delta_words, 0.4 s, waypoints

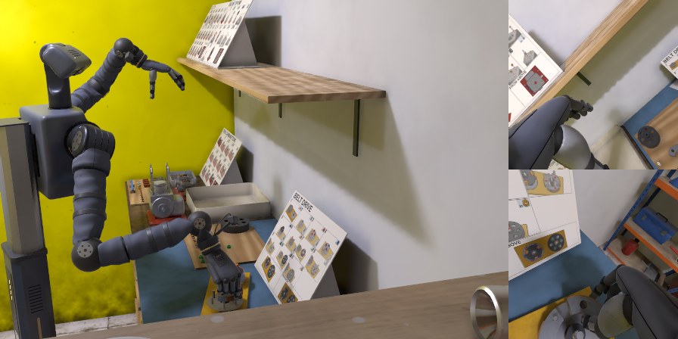R -73 740 1414, 8 97 24, 60 14 -79, 12, tips 15 28 124, 15 65 126, 7 45 63, -10 42 56, -22 42 51. L -332 236 2053, 23 97 10, -96 24 -12, 96, tips 15 12 123, 21 -106 124, 4 -106 125, -13 -107 122, -28 -104 102. Camera 1609, 0 26 97, 100 1 0

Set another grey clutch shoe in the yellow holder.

R right 2 down 3 away 1 tipnear 1 ccw 1 tipright 1 close 12t501512497i502488497m500500500r500500501l500500500 L left 1
